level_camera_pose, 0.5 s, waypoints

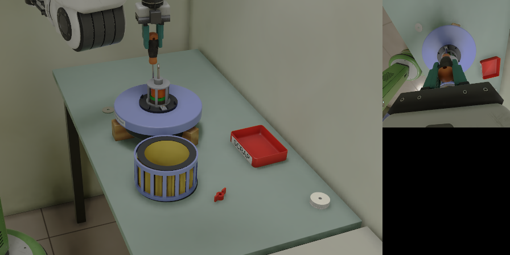R -92 716 1580, 1 100 -2, 96 0 27, 31. Base. Camera 998, 2 54 84, 100 -3 0
R477679645501600498596500527031 B500500500

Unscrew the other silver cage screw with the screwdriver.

R477680645502600500525500597021
